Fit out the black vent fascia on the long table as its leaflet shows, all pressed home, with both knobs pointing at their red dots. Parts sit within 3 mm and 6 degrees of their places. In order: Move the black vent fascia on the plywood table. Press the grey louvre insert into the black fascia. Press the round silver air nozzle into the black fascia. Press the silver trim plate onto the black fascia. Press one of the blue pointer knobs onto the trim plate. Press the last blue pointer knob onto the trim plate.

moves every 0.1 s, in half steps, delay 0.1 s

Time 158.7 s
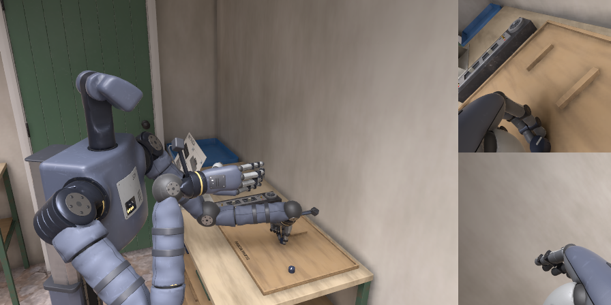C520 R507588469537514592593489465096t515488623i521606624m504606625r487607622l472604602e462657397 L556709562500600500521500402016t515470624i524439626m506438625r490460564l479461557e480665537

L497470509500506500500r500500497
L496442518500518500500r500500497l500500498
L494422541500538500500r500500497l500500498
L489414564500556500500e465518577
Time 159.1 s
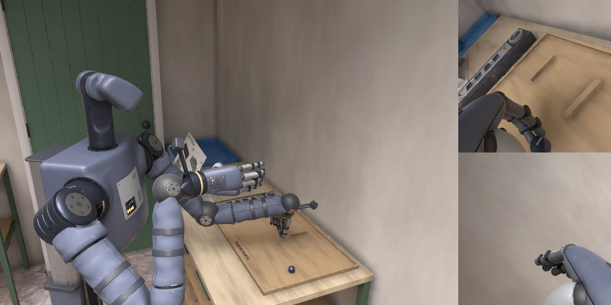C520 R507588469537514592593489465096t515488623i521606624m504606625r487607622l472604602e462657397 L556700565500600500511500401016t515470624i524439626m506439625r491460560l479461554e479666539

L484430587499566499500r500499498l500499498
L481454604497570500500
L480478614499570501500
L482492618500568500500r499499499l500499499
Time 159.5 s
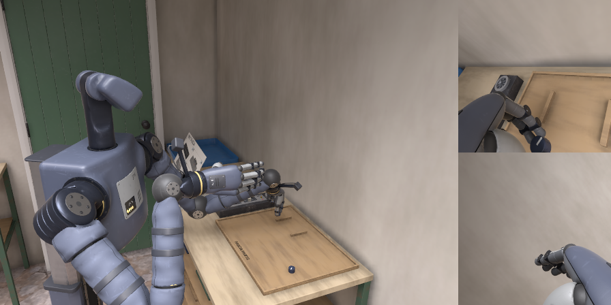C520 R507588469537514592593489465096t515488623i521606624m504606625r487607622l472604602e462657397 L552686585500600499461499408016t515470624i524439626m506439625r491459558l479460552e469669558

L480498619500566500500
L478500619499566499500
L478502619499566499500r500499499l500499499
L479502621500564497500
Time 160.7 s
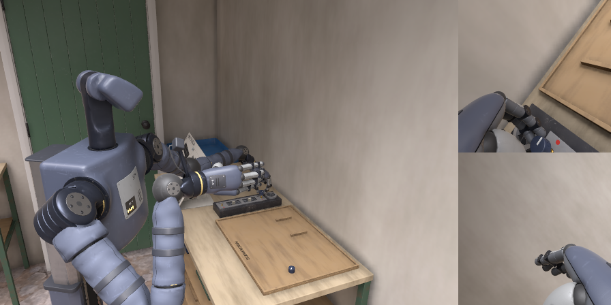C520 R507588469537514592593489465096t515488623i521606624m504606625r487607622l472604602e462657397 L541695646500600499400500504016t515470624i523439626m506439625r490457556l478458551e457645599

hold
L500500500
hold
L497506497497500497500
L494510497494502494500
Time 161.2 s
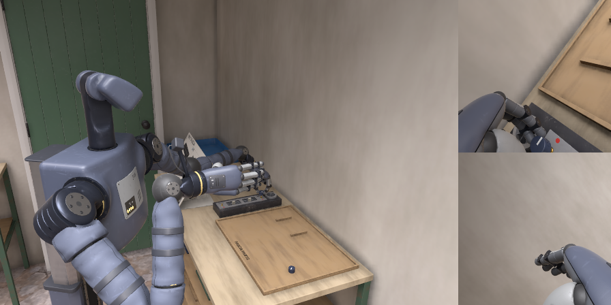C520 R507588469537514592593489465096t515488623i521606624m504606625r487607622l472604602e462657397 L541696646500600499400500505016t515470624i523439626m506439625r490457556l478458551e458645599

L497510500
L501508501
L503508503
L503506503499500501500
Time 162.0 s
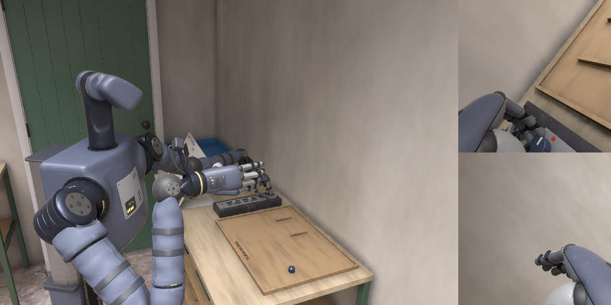C520 R507588469537514592593489465096t515488623i521606624m504606625r487607622l472604602e462657397 L541699646502600495400502506016t515470624i523439626m506439625r490457556l478458551e460644598

L499504499
hold
hold
hold
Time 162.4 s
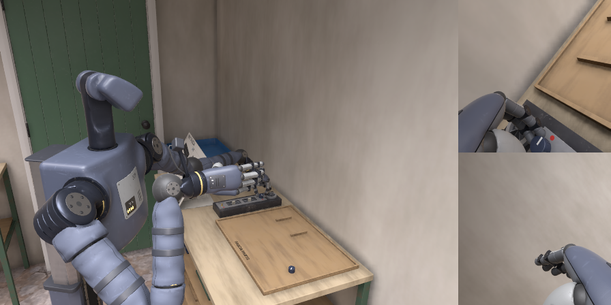C520 R507588469537514592593489465096t515488623i521606624m504606625r487607622l472604602e462657397 L541700646502600495400502506016t515470624i524439626m506439625r490457556l478458551e460644598

Lt501491498i499505498m500505498
L500500500t500501500i500501500m500501500
Lt500501500i500498500m500498500
L499498499t500502500i500497500m500497500
L499486499499498499500t500503500i500496500m500496500
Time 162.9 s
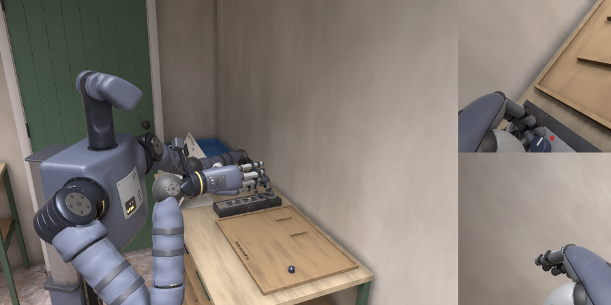C520 R507588469537514592593489465096t515488623i521606624m504606625r487607622l472604602e462657397 L541700646502600495400502506019t515472625i524438626m506438626r490457556l478458551e460644598

L497474497494492497500t500507500i500490500m500491500r500501502l500501501
L491470495486476495500t500511500i500487500m500487500r500503503l501502505
L486472492477466492500t500508500m500490500r500502506l500501504
L489482495483476495500r500501504l501502504
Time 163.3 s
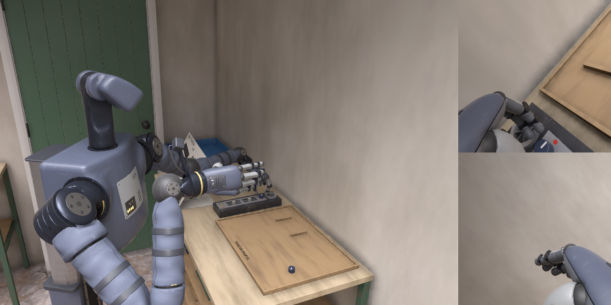C520 R507588469537514592593489465096t515488623i521606624m504606625r487607622l472604602e462657397 L540696646505599490400505497034t515478625i524429626m506429626r490459557l478459552e456647599

L496494499r500500503l500501504
Lr500500502l501501504
L501502499500500500500r500500502
Lr500500502
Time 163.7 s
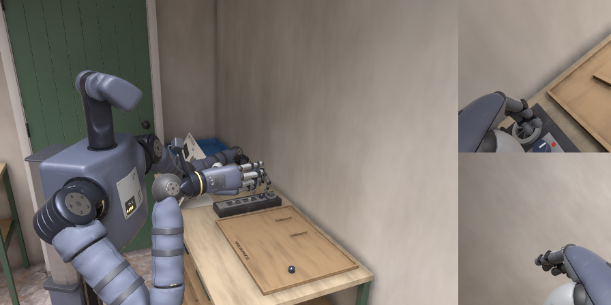C520 R507588469537514592593489465096t515488623i521606624m504606625r487607622l472604602e462657397 L539693645509598484401506485044t515483625i524423626m506424626r490460562l479461557e452649598

L500500500503500500500t500495500i500505500m500505500r500500503l500500501
L506508503516500507500i500506500m500506500
L513518504526500513500t500495500i500506500
L513522501522500512500t500495500i500506500m500506500
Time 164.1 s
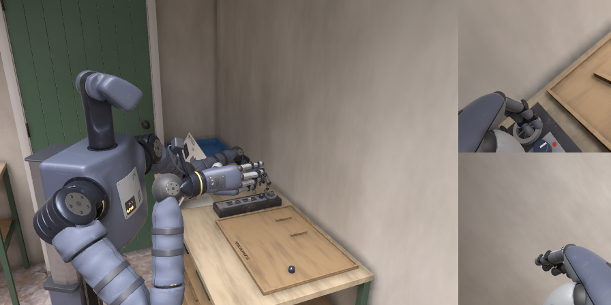C520 R506588469537514592593489465096t515488623i521606624m504606625r487607622l472604602e462657397 L539694645507599489401505486038t515480625i524427626m506427626r490460565l479461559e452650598

L508522500513500507500t500496500i500506500m500506500
L501520501506500503500t500495500i500506500m500506500
L499514501t500495500i500506500m500506500
Lt500495500i500506500m500506500
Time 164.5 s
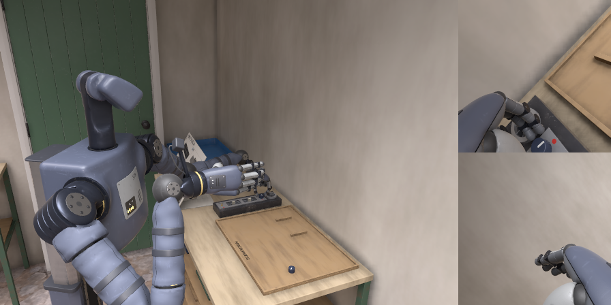C520 R507588469537514592593489465096t515488623i521606624m504606625r487607622l472604602e462657397 L541699646500600500401500486026t515475625i524434626m506434626r490460566l479461559e454650597

L501502499t500495500i500506500m500506500
Lt500500499i500507499m500501499
Lt500500499i500507499
Lt500493498i499503499m500505498
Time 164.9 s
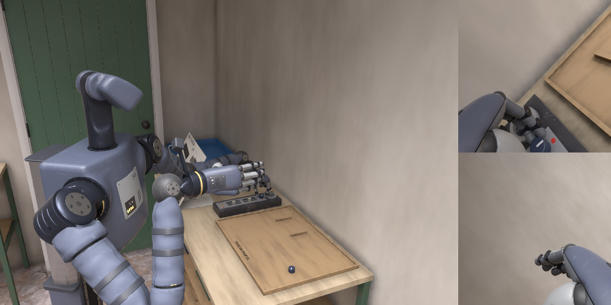C520 R507588469537514592593489465096t515488623i521606624m504606625r487607622l472604602e462657397 L541700646500600500401500486018t515472625i524440626m507438626r490460566l479461559e454650597

Lt501486497i499504498m499508498r500499498l500499498
Lt502483497i499504498m499508498r500500497l501500497
Lt502485496i499506498l501499497
Lr500500497l501499497
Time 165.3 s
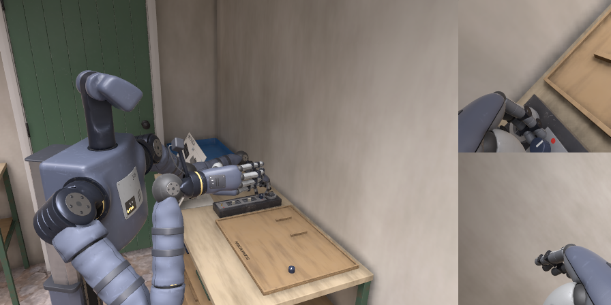C520 R507588469537514592593489465096t515488623i521606624m504606625r487607622l472604602e462657397 L541700646500600500401500486016t515471624i524441625m506439626r490459564l479461558e454650597

Lt501486496m500508497r500500497
L500500500500498500500i498507497l500500498
L500500500500490500500t500485496r500500497l500500498
L500500500500482500500l500500498
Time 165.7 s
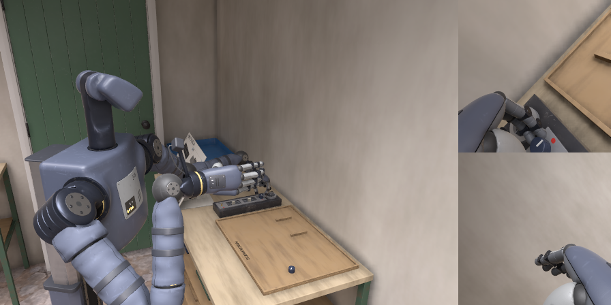C520 R507588469537514592593489465096t515488623i521606624m504606625r487607622l472604602e462657397 L541700646500600500401500485016t516471624i524441626m506439626r490460561l479460555e454650597

L500500500500486500500r500499497l500499498
Lt501484496i499508498m500509496l500499498
Lt501484495
Lt501483495r499499499l500499499
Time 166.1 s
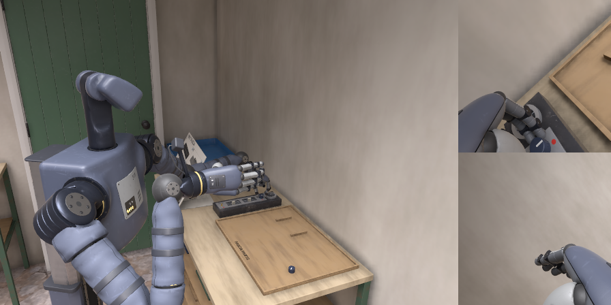C520 R507588469537514592593489465096t515488623i521606624m504606625r487607622l472604602e462657397 L541700646500600500403500476016t515471624i524441625m506439626r491459558l479459552e453652596

Lt501487496i499506498m500507497
L499502499t500496499i499502499m500502499r500499500
Lt500501500i500499500m500499500r501501501l500501501
Lt500502500i500497500m500498500
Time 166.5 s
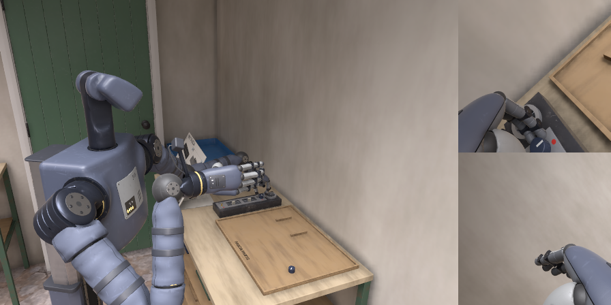C520 R507588469537514592593489465096t515488623i521606624m504606625r487607622l472604602e462657397 L541700646500600500403500477016t515471624i524441626m507439626r490458557l478458551e453652596

L500500500500498500500t500503500i500497500m500497500
L499488499499496499500t500504500i500496500m500496500
L497474497496492496500t500511500i500487500m500487500r499501502l500500502
L491468495487478488500t500509500i500486500r499499504
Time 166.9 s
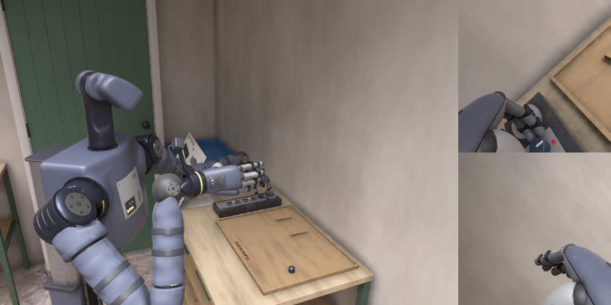C520 R507588469537514592593489465096t515488623i521606624m504606625r487607622l472604602e462657397 L541699646501600499403501475023t515474625i524438626m507435626r491459558l478459552e452652596

L487472490480466484500t500506500r499499505l501501505
L490482493486474489500r500500504
Lr500502503l500500503
Lr500501503l500500502
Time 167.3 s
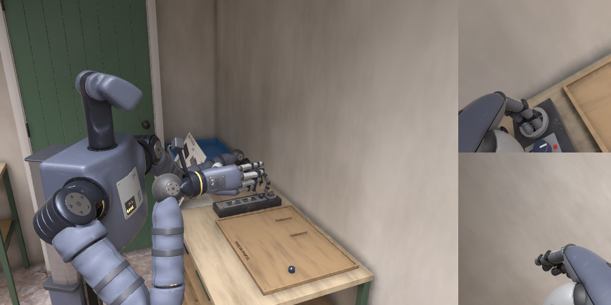C520 R506588469537514592593489465096t515488623i521606624m504606625r487607622l472604602e462657397 L539693644511599490410506457044t515483625i524424626m507424626r490459563l479460557e447656595

Lm500500499
L499500499497500500500
L490500496483502495500l500501501
L482500496470502491500
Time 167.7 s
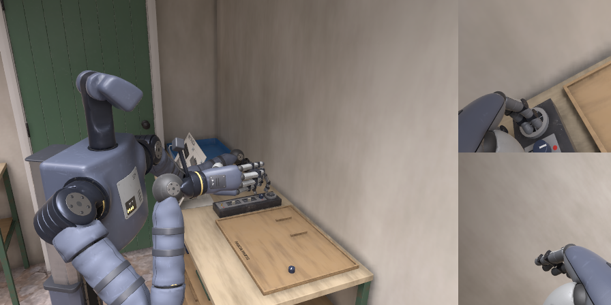C520 R507588469537514592593489465096t515488623i521606624m504606625r487607622l472604602e462657397 L539694644511599489410505457044t515483625i524424626m507424625r490460565l478460559e447656595

L477506498464502491500
L479512496464502491500
L489514497477500495500
L496514499493500499500
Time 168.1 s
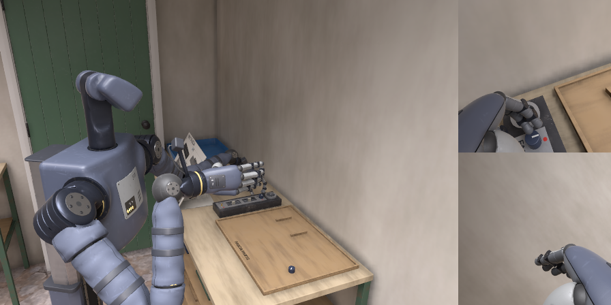C520 R507588469537514592593489465096t515488623i521606624m504606625r487607622l472604602e462657397 L535695642518592465410501457044t515483625i524424626m507424625r490460566l478461559e447655596

L499512499
L499514499
L499518499
L499522499
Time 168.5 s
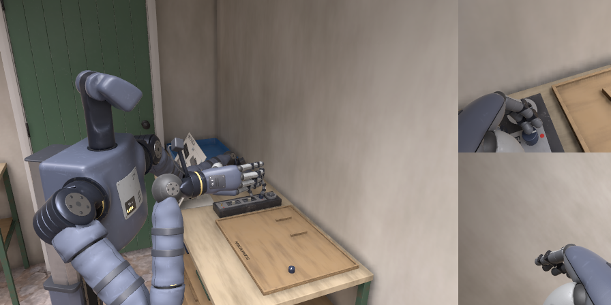C520 R506588469537514592593489465096t515488623i521606624m504606625r487607622l472604602e462657397 L535696642519591462410501457044t515483625i524424626m507424624r490460566l478461559e448655595

L499526499m499499502
L499528499
Lm498498503
L497524497
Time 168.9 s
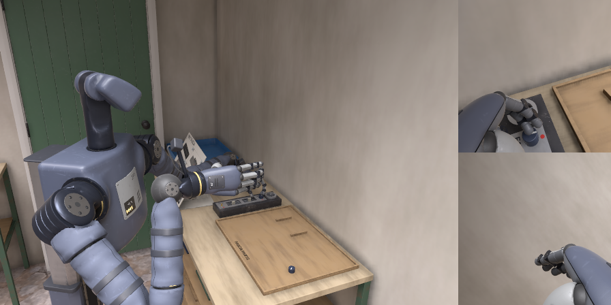C520 R506588468537514592593488465096t515488623i521606624m504606625r487607622l472604602e462657397 L535697642521591463410503457043t515483625i524424626m507425623r490460566l478461559e448655595

L497512497m498497504
L497496497m498496504
L497470497
L499450499
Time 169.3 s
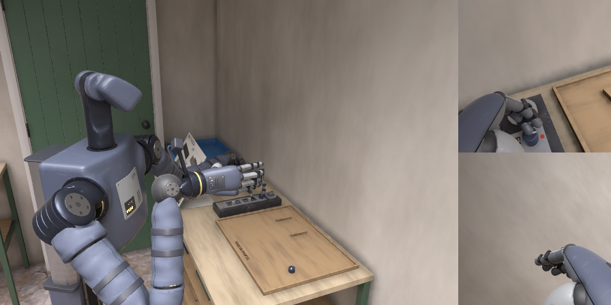C520 R506588469537514592593489465096t515488623i521606624m504606625r487607622l472604602e462657397 L535696642519591462410502457044t515483625i524424626m506424626r490460566l478461559e448655595

L500460500m500501499
L499484499m501502498
hold
hold
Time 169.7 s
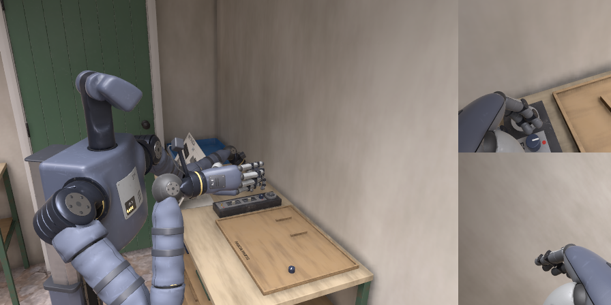C520 R506588469537514592593489465096t515488623i521606624m504606625r487607622l472604602e462657397 L534689642518591462410500457045t515483625i524424626m505423626r490460566l478461559e447654597

hold
hold
L505492466511502497500
L511486430524502492500
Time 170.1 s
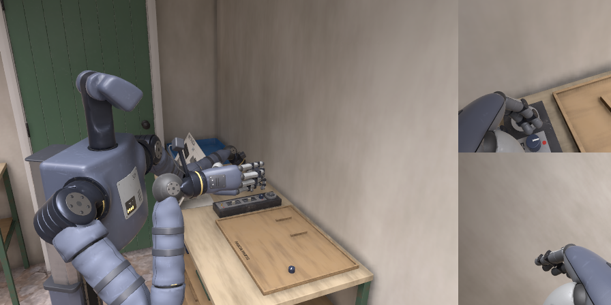C520 R507588469537514592593489465096t515488623i521606624m504606625r487607622l472604602e462657397 L535689642518591462410500457044t515483625i524424626m506424626r490460566l478461559e447654597

L513486399529504489500
L518488379531506488500
L519494372529506487500
L519498372528506485500e474552431
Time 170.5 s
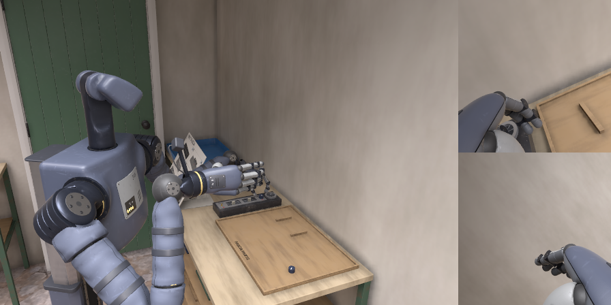C520 R507588469537514592593489465096t515488623i521606624m504606625r487607622l472604602e462657397 L538686622524595481409515461044t515483625i524424626m506424626r490460566l478461559e437666587

L519500372522508488500e485546428
L521500374520508491500
L522500375514510494500
L522500375507510496500
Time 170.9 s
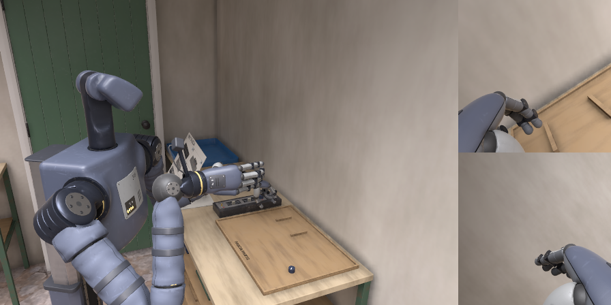C520 R507588469537514592593489465096t515488623i521606624m504606625r487607622l472604602e462657397 L543686595532595498409530470044t515483625i524424626m506424626r490460566l478461559e433676572

L522500378504510498500
L521500379503512503500
L522500378500512508500
L522500378499512513500
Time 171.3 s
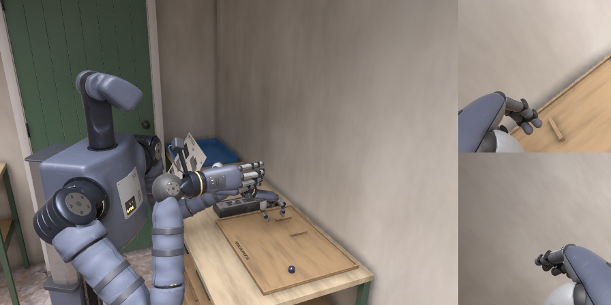C520 R507588469537514592593489465096t515488623i521606624m504606625r487607622l472604602e462657397 L548686568533595500408532479044t515483625i524424626m506424626r490460566l478461559e437680559

L525498378499512516500e556496467
L525502378501512520500e563490474
L524510379501512523500e569484483
L524520385501512523500e567480481
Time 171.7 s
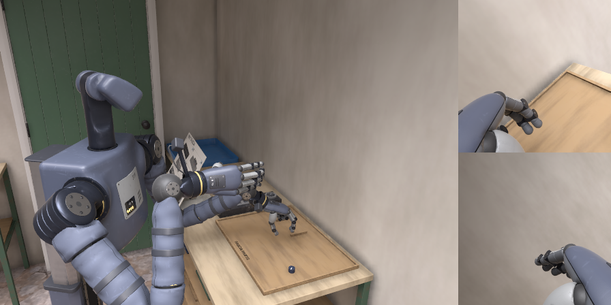C520 R507588469537514592593489465096t515488623i521606624m504606625r487607622l472604602e462657397 L554686540521598498403520487044t515483625i524424626m506424626r490460566l478461559e449680551

L520542406503510523500e556478490
L515558429503508520500e539484488
L509552459503504514500
L505536477503502508500
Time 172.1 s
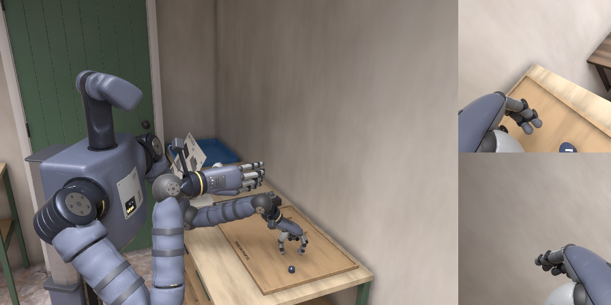C520 R507588469537514592593489464096t515488623i521606624m504606625r487607622l472604602e462657397 L558695519504600499400504495044t515483625i524424626m506424626r490460566l478461559e462675548

L501518490500502503500
hold
hold
L500500503500500500500
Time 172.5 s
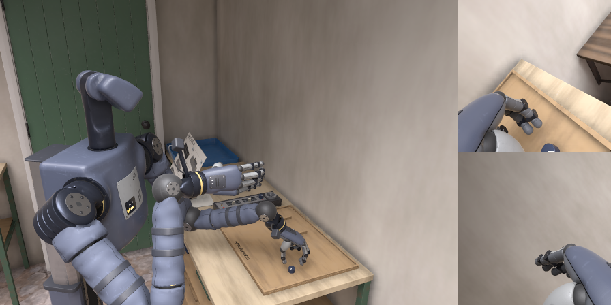C520 R507588469537514592593489465096t515488623i521606624m504606625r487607622l472604602e462657397 L558700516500600500400500496044t515483625i524424626m506424626r490460566l478461559e463675545

L500502500t500495500i500505500m500505500
L500512500i500506500
L499524501t500495500i500506500m500505500
L499530501t500495500i500506500m500506500
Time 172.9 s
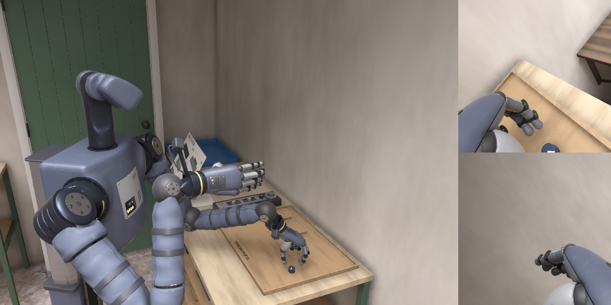C520 R507588469537514592593489465096t515488623i521606624m504606625r487607622l472604602e462657397 L558701516500600500400500496037t515480625i524427626m506427626r490460566l478461559e463675546

L500530500t500495500i500506500m500505500
L499526499t500495500i500506500m500506500e496502507
L499518499t500495500i500506500m500506500e499498513
L500510503t500495500i500506500m500506500e500498511
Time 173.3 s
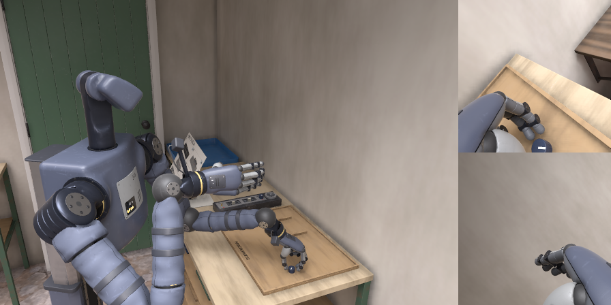C520 R507588469537514592593489465096t515488623i521606624m504606625r487607622l472604602e462657397 L558707516500600500400500496025t515474625i524434626m506433626r490460566l478461559e461676546

Lt500495500i500506500m500506500
Lt500500499i500506500m500501500
Lt500500499i500507499m500500499
Lt500493498i499503499m500504498
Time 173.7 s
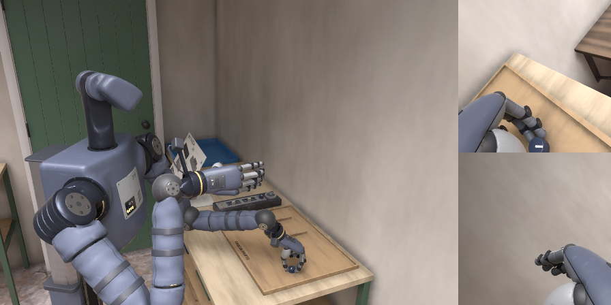C520 R507588469537514592593489465096t515488623i521606624m504606625r487607622l472604602e462657397 L558709516500600500400500496018t515472625i524441626m506437626r490460566l478461559e461676548

Lt501485497i499503498m500507497r500499498l501500498
Lt502482496i498504498m500508498r500500497
Lt502484496l501499497
Lt501486496i499506498m500508497r500500497
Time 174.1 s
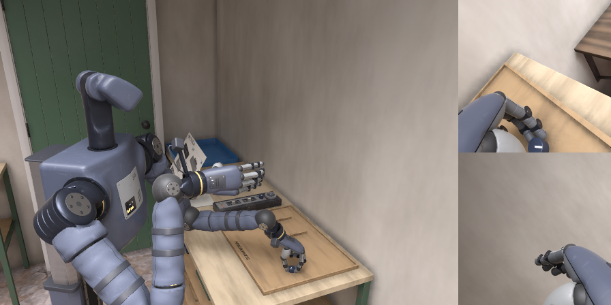C520 R507588469537514592593489465096t515488623i521606624m504606625r487607622l472604602e462657397 L558709516500600500400500496016t515470624i524442625m506438626r490460564l479461558e461676548

Lr500500497l501499498
L499496501l500500498
L494470506500498497500m499509496r500500497l500500498
L488442516500494492500
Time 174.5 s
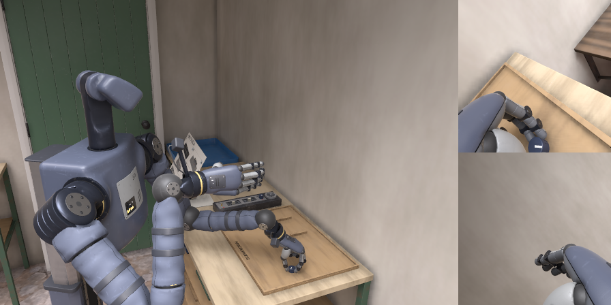C520 R507588469537514592593489465096t515488623i521606624m504606625r487607622l472604602e462657397 L558708516500600500400500496015t515470624i524442625m507438626r490460561l479460555e461676548

L476422537498486482500r500499497l500499498
L462414560498480473500t501485496l500499498
L447432579499476466500t501484495i498507498m500510496r500499498l500499498
L439456594500474462500t501482495l500499498
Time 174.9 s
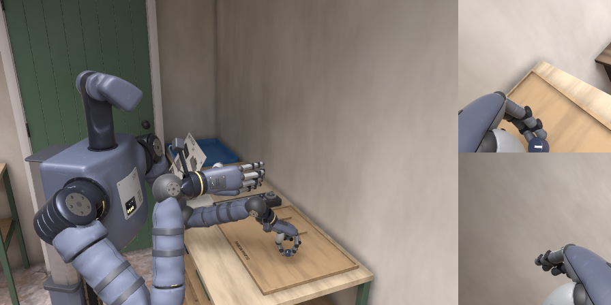C520 R507588469537514592593489465096t515488623i521606624m504606625r487607622l472604602e462657397 L553693524513599500402513487015t515470624i524442625m506438626r490459558l478459553e455678553

L435478601502474460500t501481494m499511495r500499499
L433494602503476462500i498507497
L433502602505478466500r499499499
L435502604505476472500
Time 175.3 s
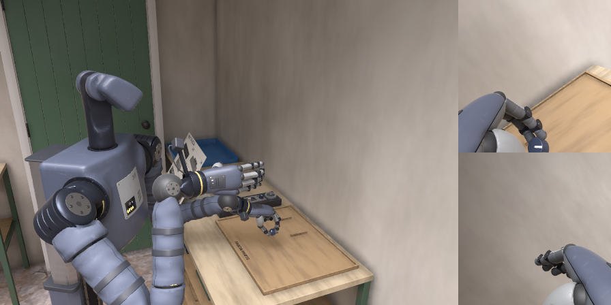C520 R507588469537514592593489465096t515488623i521606624m504606625r487607622l472604602e462657397 L540686546541591506414541469015t516470624i524443625m506438625r490458557l478458551e428680561

L436502605504476482500
L438504603504476490500e419480504
L439504602504476498500e437478509
L440500603503476506500e451478517
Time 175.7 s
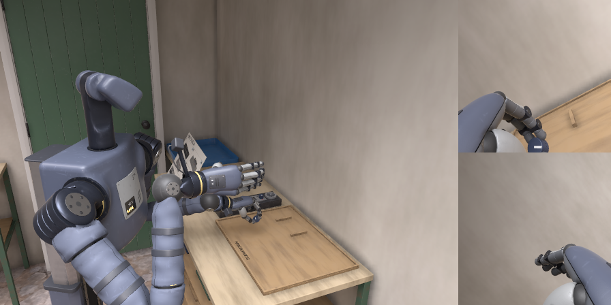C520 R507588469537514592593489465096t515488623i521606624m504606625r487607622l472604602e462657397 L526686569552584517428554457015t516470624i523443625m505438625r490458556l478458551e405677563

L442500605497476511500e464474532
L443500603491476519500e474468547
L443498603485476524500e485462560
L443498606482476527500e495458567
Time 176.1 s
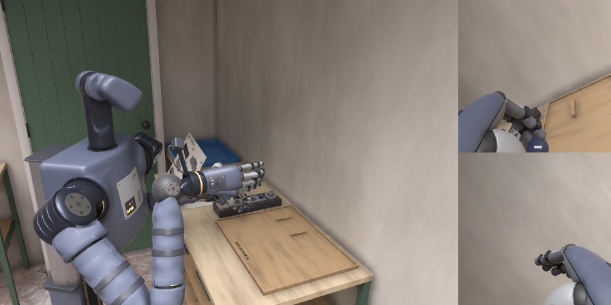C520 R507588469537514592593489465096t515488623i521606624m504606625r487607622l472604602e462657397 L512686592542588523433547443015t516470624i523443625m505438625r490458556l478458551e396671570

L443504606480476533500e502456568
L446510603478476535500e512458563
L456526590477480533500
L466540570475484529500
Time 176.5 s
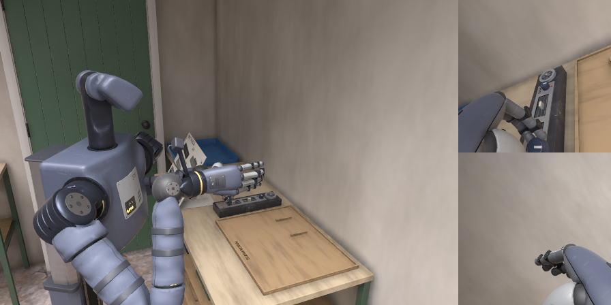C520 R507588469537514592593489465096t515488623i521606624m504606625r487607622l472604602e462657397 L498688615517598514437521426015t516470624i523443625m505439625r490458556l478458551e395661584

L479538546481490520500t500482495i499507498r500499500
L488528524488494513500
L495514511
hold
